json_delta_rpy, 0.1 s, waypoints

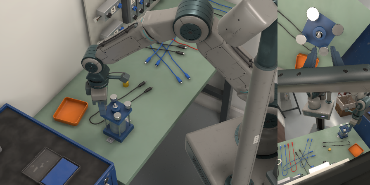R 347 446 146, -1 0 -100, -95 32 0, 34. Base. Camera -678 629 1336, 65 -20 -74, -34 -94 -5

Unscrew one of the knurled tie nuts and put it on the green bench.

{"arm": {"position": {"x": 0.4, "y": -1.0, "z": 0.4}, "rotation": {"roll": 0.0, "pitch": 0.0, "yaw": 38.1}, "grip": 0.00}}
